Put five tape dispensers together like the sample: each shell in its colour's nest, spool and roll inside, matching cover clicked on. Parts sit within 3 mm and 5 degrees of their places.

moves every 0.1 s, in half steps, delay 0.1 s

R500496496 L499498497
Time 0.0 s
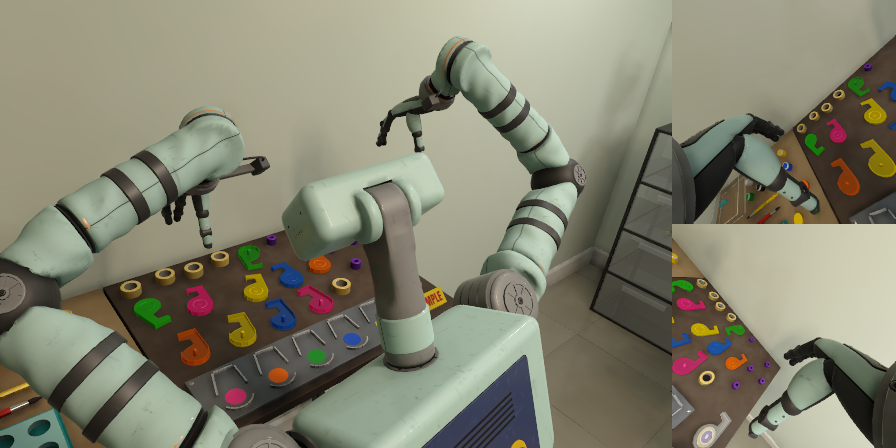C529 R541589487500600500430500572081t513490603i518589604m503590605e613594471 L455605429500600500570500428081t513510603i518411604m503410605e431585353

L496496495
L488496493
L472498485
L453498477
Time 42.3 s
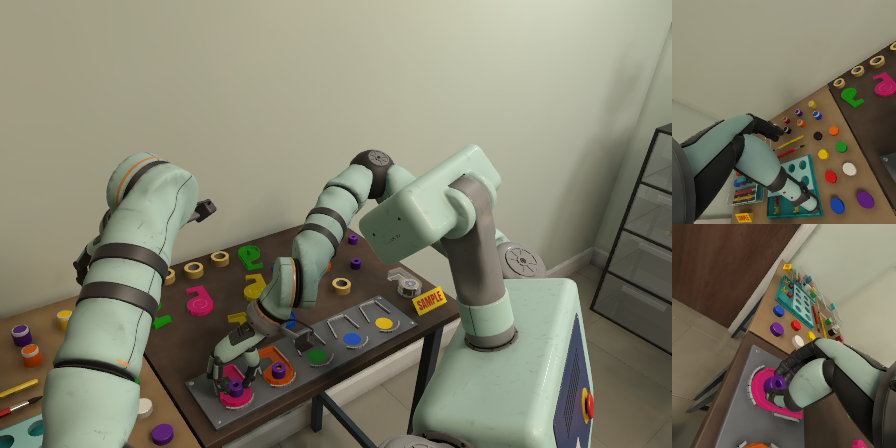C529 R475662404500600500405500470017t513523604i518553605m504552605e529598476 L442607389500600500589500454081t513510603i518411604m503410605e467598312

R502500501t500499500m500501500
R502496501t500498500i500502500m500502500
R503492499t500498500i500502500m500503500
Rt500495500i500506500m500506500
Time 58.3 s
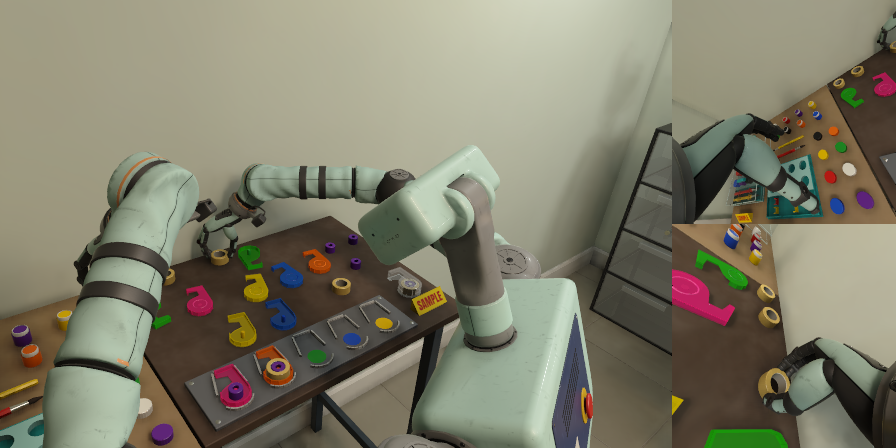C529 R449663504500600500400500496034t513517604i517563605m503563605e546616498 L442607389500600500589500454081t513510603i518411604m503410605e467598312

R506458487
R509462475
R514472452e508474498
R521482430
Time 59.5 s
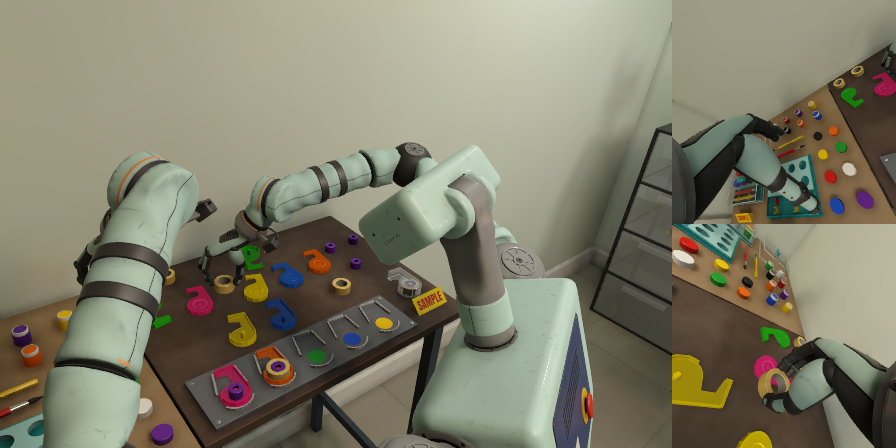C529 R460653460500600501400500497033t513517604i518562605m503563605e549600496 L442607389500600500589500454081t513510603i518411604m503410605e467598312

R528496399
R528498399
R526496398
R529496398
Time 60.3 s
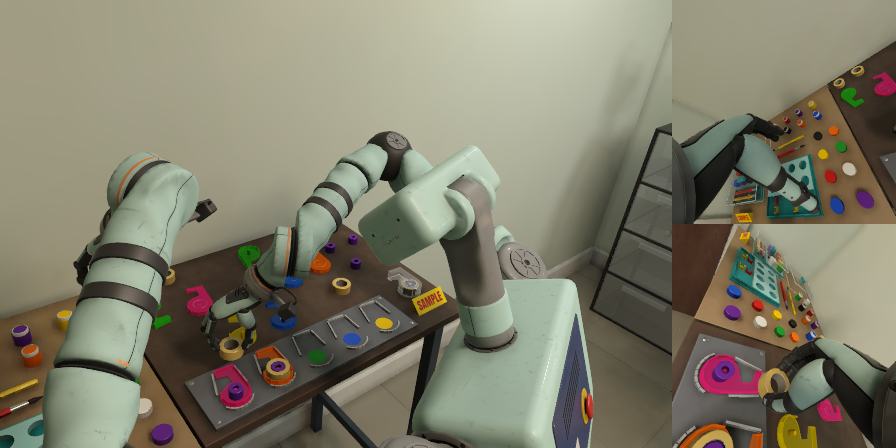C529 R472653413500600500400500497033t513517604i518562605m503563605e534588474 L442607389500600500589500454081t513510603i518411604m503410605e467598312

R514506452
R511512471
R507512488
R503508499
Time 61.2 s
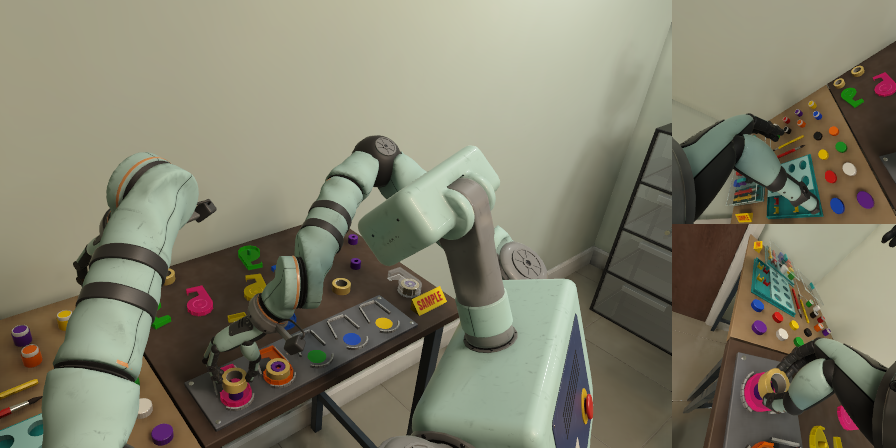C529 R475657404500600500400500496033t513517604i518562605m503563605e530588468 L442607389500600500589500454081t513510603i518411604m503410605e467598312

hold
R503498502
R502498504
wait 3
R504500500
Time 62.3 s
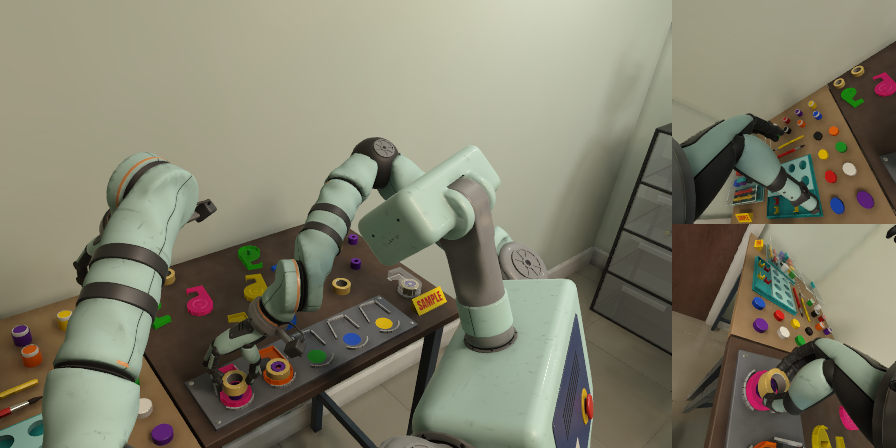C529 R475659404500600500400500496033t513517604i518562605m503563605e529590469 L442607389500600500589500454081t513510603i518411604m503410605e467598312

R504510500t500512498i499492499m501496499
R502506501t500504500i500497500m500498500
R502504501t500499500i500501500m500501500
Rt500499500i500501500
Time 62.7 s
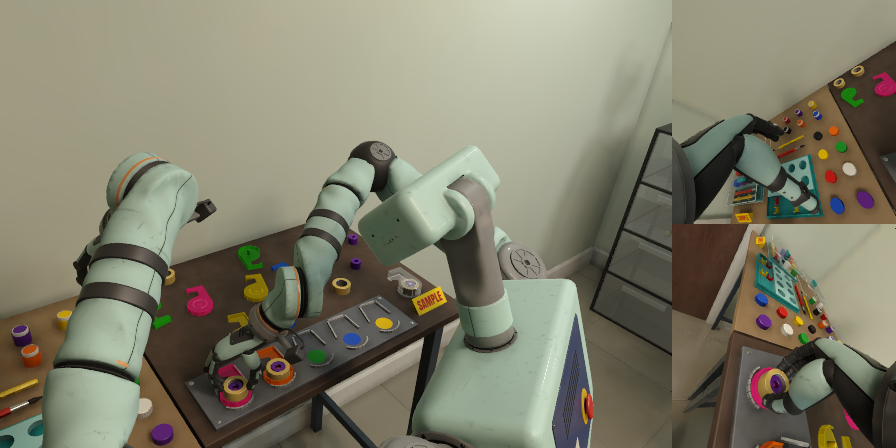C529 R475662404500600500400500496035t513515605i518563606m503563606e528591469 L442607389500600500589500454081t513510603i518411604m503410605e467598312

R503496499t500499500i500502500m500502500
R503494499t500498500i500502500m500503500
Rt500495500i500505500m500505500
hold
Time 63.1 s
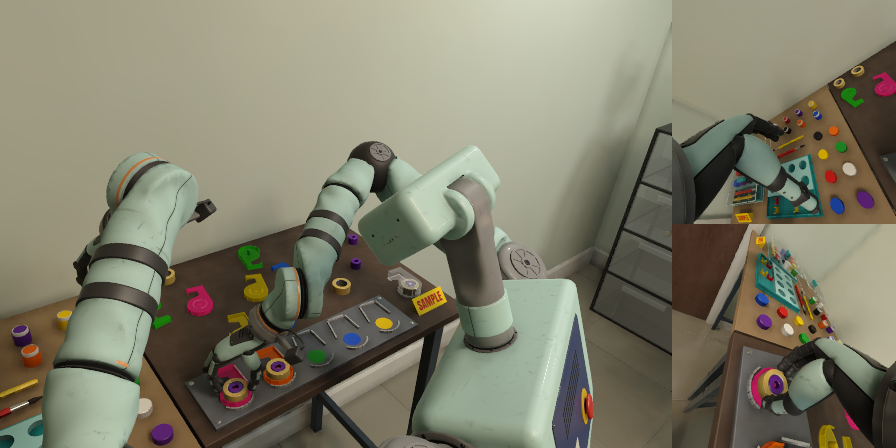C529 R475662404500600500400500496041t513513605i518566606m503566606e528591469 L442607389500600500589500454081t513510603i518411604m503410605e467598312

Rt500497500
R502496501
R502488501t500494500i500506500m500506500
R503478502500498500500t500493500i500507500m500507500e507492504
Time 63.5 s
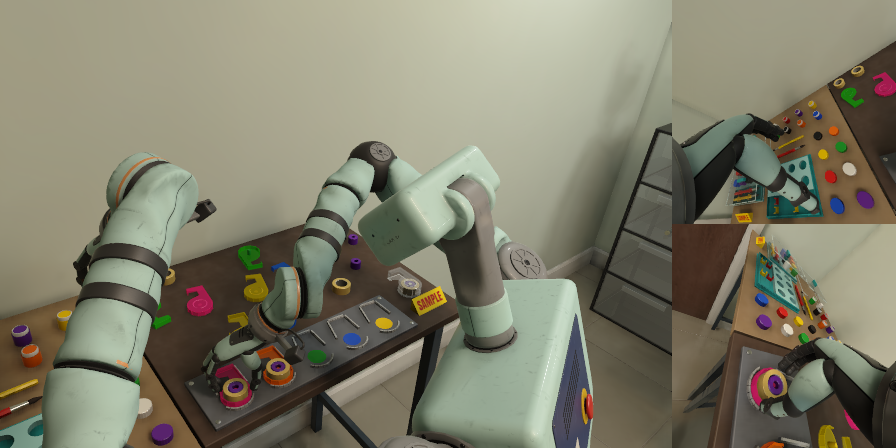C529 R475661404500600500400500496048t513509605i518570606m503570606e529590469 L442607389500600500589500454081t513510603i518411604m503410605e467598312

R499468509500496500500e512488510
R493464522499494502500
R483472541500490500500
R473482561500484500500
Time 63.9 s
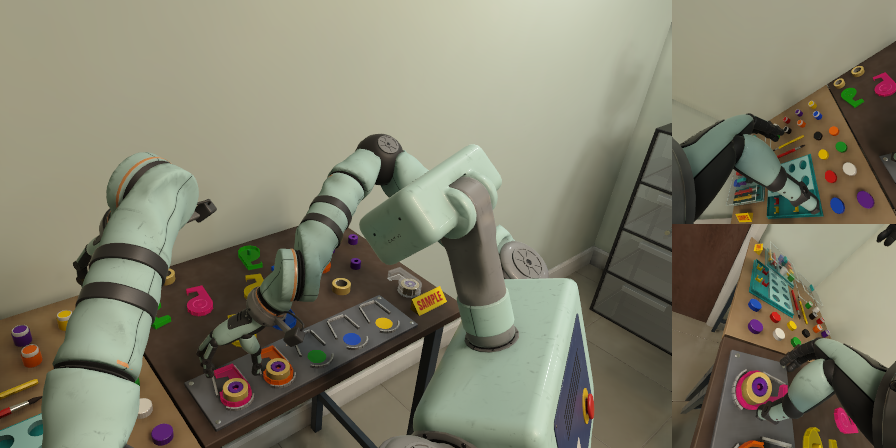C529 R473655408500600500400500492059t513503605i518575606m503576606e531588471 L442607389500600500589500454081t513510603i518411604m503410605e467597312

R465488577500480500500
R463492585500478500500
R462494590500478500500
R461496589501476503500
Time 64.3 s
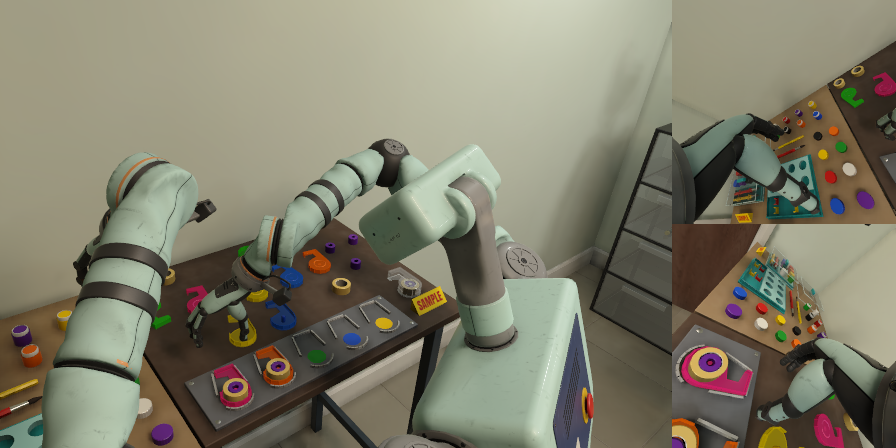C529 R464653427501600500403501476060t513503605i518575606m503576606e538597486 L442607389500600500589500454081t513510603i518411604m503410605e467598312

R461498589501476503500
R461498589500476500500
R461502589500476500500
R460508586502478501500
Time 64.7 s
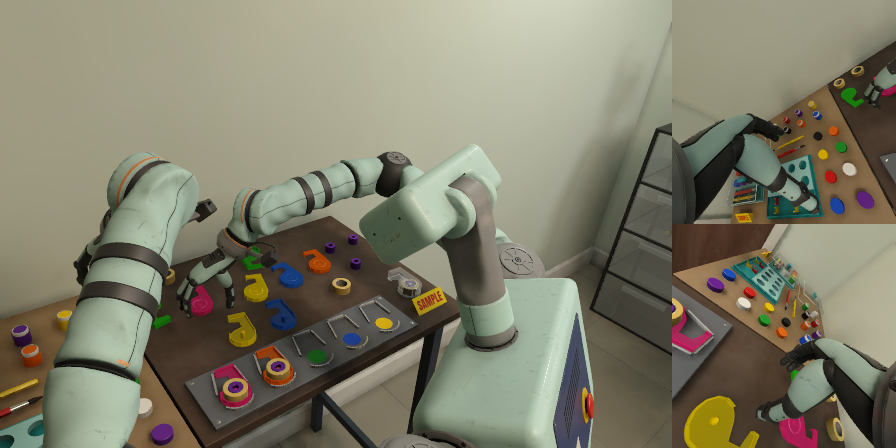C529 R455654447501600499409500458060t513503605i518575606m503576606e540607492 L442607389500600500589500454081t513510603i518411604m503410605e467597312

R466512576502480501500
R474516559502484501500
R483516541502488501500
R491514522
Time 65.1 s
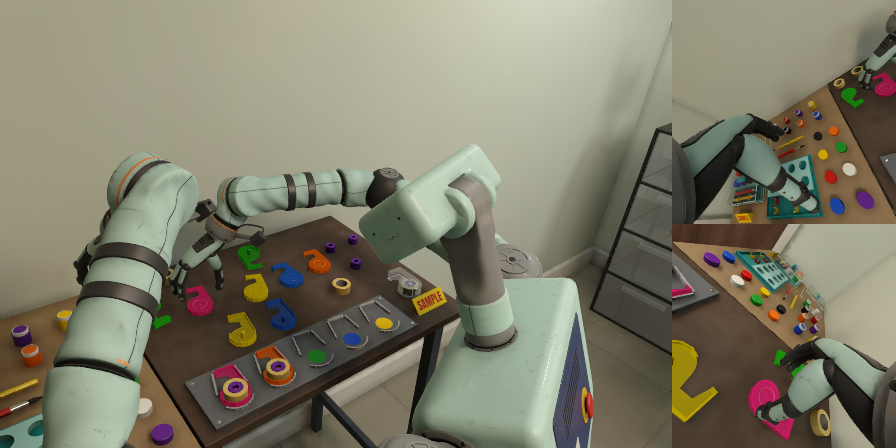C529 R448657460501600499414500448060t513503605i518575606m503576606e539614492 L442607389500600500589500454081t513510603i518411604m503410605e467597312

R496510510501498503500
R501506503
R503502499
hold
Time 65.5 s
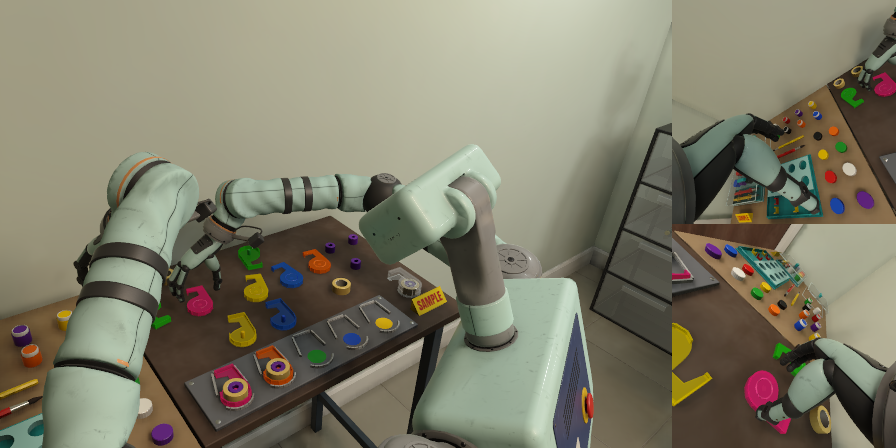C529 R447660462500600499415499447060t513503605i518575606m503576606e538617492 L442607389500600500589500454081t513510603i518411604m503410605e467597312

hold
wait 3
R504496498
hold
hold
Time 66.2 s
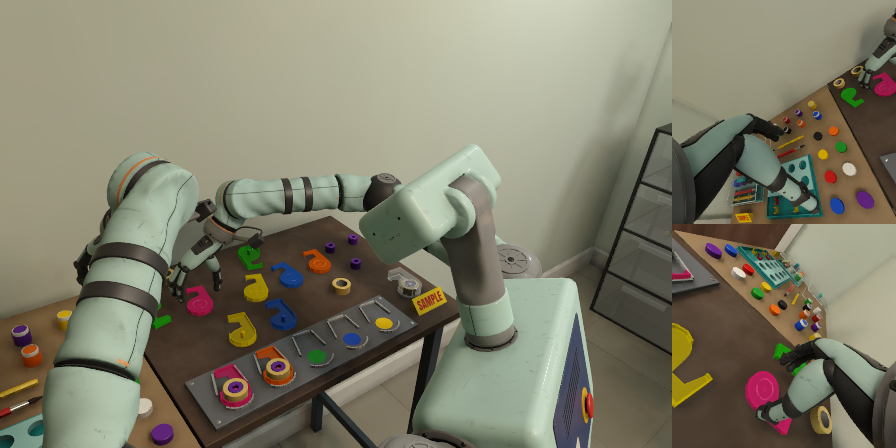C529 R447660462500600500415500447060t513503605i518575606m503576606e538617492 L442607389500600500589500454081t513510603i518411604m503410605e467597312

hold
R502512501
R502526501t500501500i500499500m501497500
R503530499t500507500i500493500m501492500
R503528499t500501500i500501500m500499500e495510497
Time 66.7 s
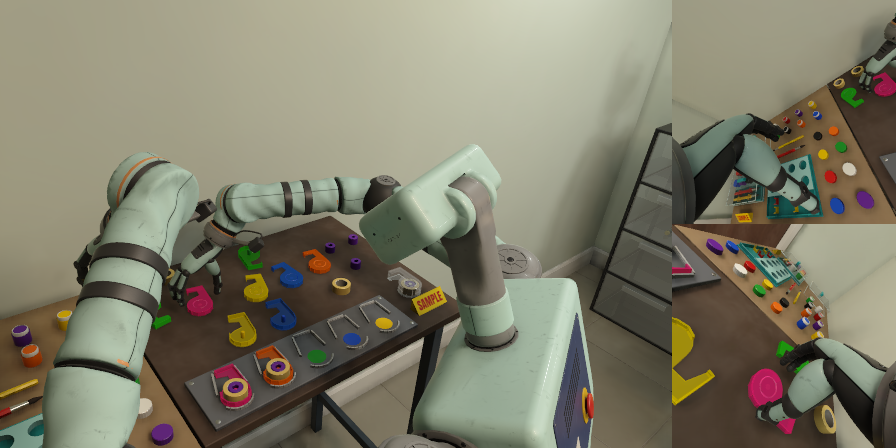C529 R447664462500600500415500447059t513503605i518575606m503574606e538619493 L442607389500600500589500454081t513510603i518411604m503410605e467597312

R503516499t500505500i500498500m500499500e493506496
R503504499t500500499m500497500
Rt500503500i500493500m500495500
Rt500504500i500497500m500495500
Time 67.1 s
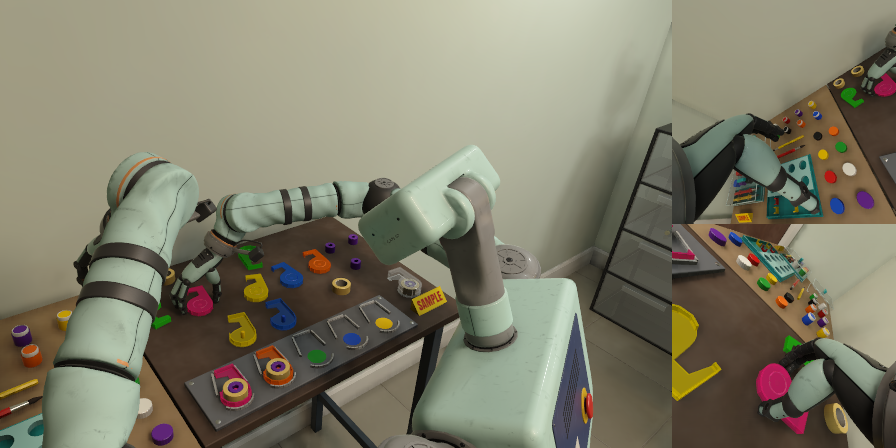C529 R447667462500600500415500447052t513508605i518572606m504571606e538620493 L442607389500600500589500454081t513510603i518411604m503410605e467598312

Rt500505500i500497500m500496500
Rt500501500i500500499m500499500
Rt500507499i500495499m500497499
Rt501514499i499491499m500495499
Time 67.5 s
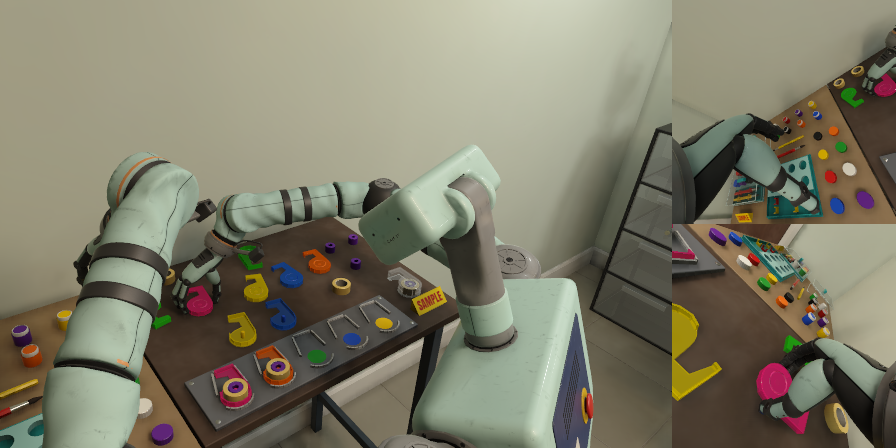C529 R447667462500600500415500447047t513509605i518569605m503568606e538620493 L442607389500600500589500454081t513510603i518411604m503410605e467598312

R503496499t501517498i499490499m500494498
R503488499
R503478499t501517498i500489499m500492499
R503468499
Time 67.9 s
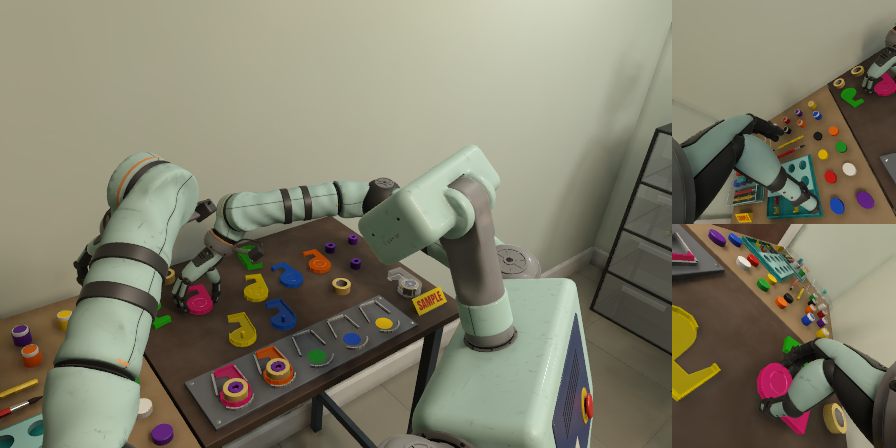C529 R447666462500600500415500447044t513510605i518568605m503567605e538619493 L442607389500600500589500454081t513510603i518411604m503410605e467598312

R504462498
R509458489
R514458478501498498500
R521464459
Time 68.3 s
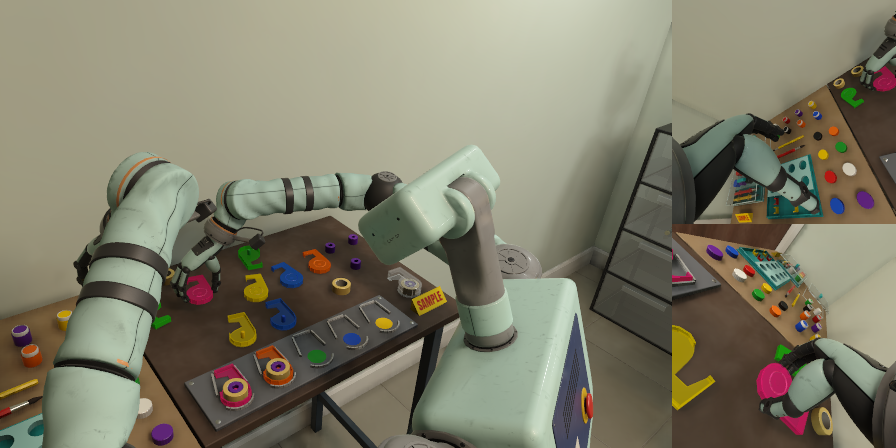C529 R449657460500600500416500446044t513510605i518567605m503566606e538614492 L442607389500600500589500454081t513510603i518411604m503410605e467598312

R531472439500498500500
R538482425500496500500t500518497m501494498
R543490416500496500500
R545492410500496500500e495478490
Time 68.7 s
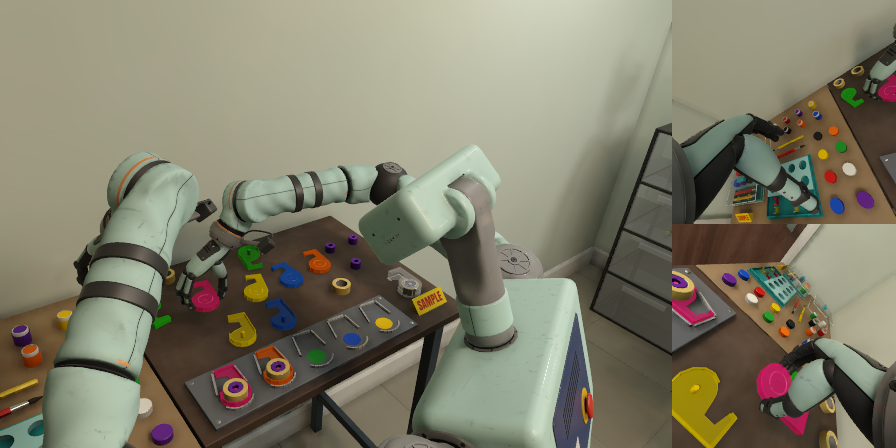C529 R455654446500600500417500445044t513510605i518567605m503566605e539610492 L442607389500600500589500454081t513510603i518411604m503410605e467598312

R545494410498496499500e491476485
R545496410498496499500e488476481
R544496412500496500500
R546498413500496500500
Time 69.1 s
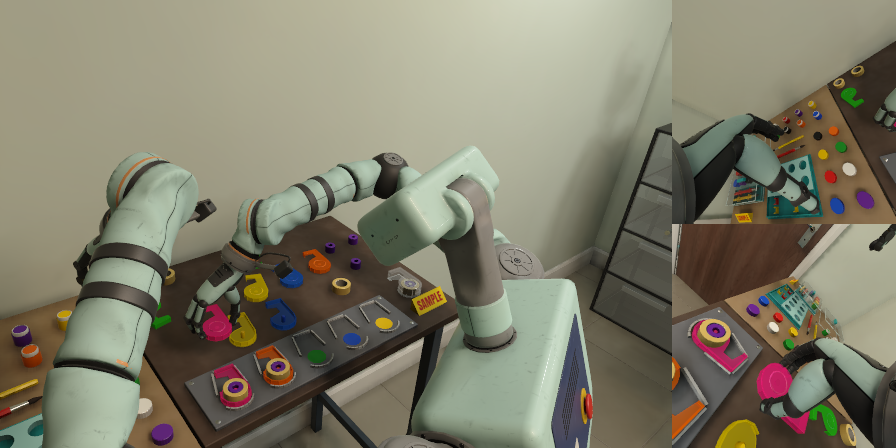C529 R464653427500600500418500443044t512510605i518567605m504567605e539604490 L442607389500600500589500454081t513510603i518411604m503410605e467598312

R545500415498496499500
R538506425498496499500
R531514439500496500500
R522516457
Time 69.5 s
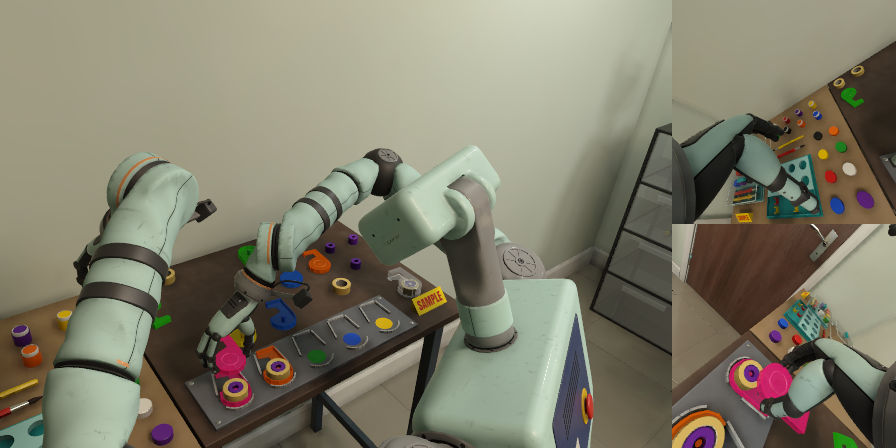C529 R473655408500600501420501440044t512510605i518567605m504567605e533599482 L442607389500600500589500454081t513510603i518411604m503410605e467598312

R516516475
R509512489
R504508498
hold
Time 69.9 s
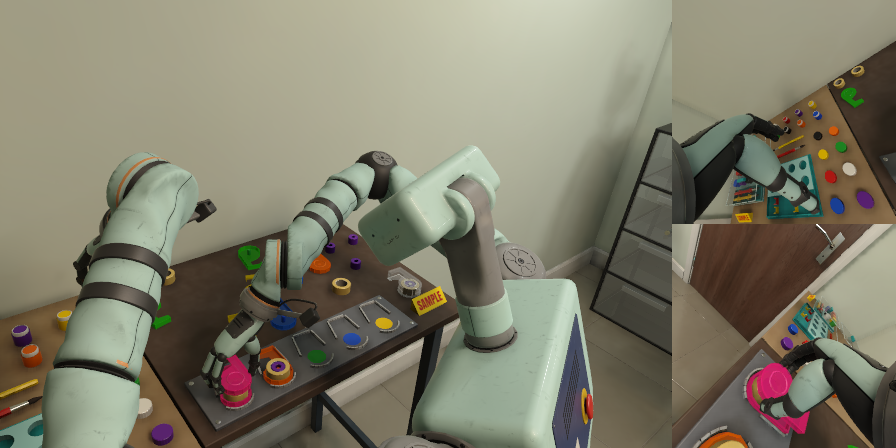C529 R475658404500600500420500440044t512510605i518567605m504567605e532600480 L442607389500600500589500454081t513510603i518411604m503410605e467598312

hold
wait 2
R502500501
R501504503
R502506501499502502500
